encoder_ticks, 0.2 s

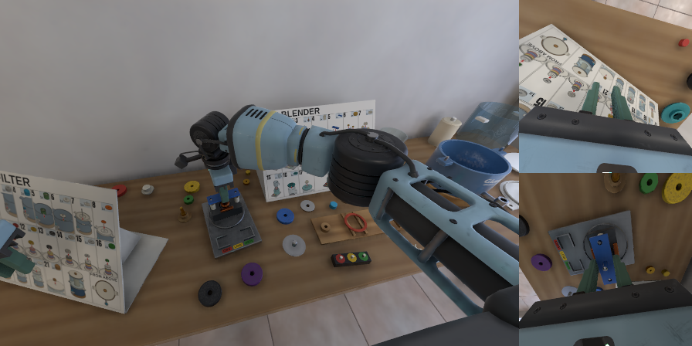R joints 112 1 -93 54 -93 85 -46, 601 3 112, -1 0 -100, 99 17 -1, 28. L joints 130 72 -109 107 -88 82 33, 462 418 148, -1 0 -100, 0 100 0, 23. Torso joints 392. Base. Head -12 43. Camera 200 -18 561, 71 -16 -69, -21 -98 0
3328,2056,995,2664,995,3015,1523,28,3530,2872,803,3261,1043,2979,2427,23,392,0,0,2048,1908,2540

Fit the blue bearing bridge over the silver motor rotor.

3316,2054,989,2659,989,3002,1521,24,3530,2872,803,3261,1043,2979,2427,23,392,0,0,2048,1908,2540
